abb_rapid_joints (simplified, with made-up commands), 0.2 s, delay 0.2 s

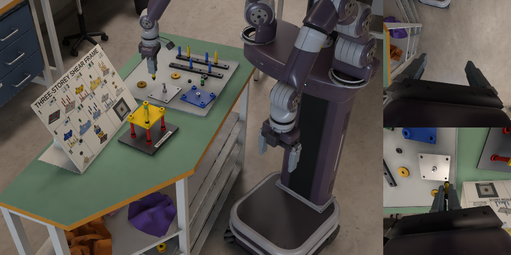R joints 53 25 49 73 -1 32 8, 303 -515 931, 0 -1 -100, 87 49 -1, 11. L joints 4 31 8 103 0 38 -3, 462 213 1035, 0 0 -100, 0 100 0, 94. Torso joints 792. Base. Camera 1354 778 2031, -53 -55 -65, -70 71 -2
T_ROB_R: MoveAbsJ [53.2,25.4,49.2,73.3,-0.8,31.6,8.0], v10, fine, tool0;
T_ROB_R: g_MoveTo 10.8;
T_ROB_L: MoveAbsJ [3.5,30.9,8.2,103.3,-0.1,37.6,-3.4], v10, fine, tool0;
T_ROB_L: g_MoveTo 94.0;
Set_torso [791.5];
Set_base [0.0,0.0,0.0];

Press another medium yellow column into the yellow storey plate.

T_ROB_R: MoveAbsJ [40.2,26.8,45.0,70.4,0.0,37.4,20.2], v300, fine, tool0;
T_ROB_R: g_MoveTo 0.0;
T_ROB_L: MoveAbsJ [3.6,30.9,8.2,103.4,-0.1,37.6,-3.5], v10, fine, tool0;
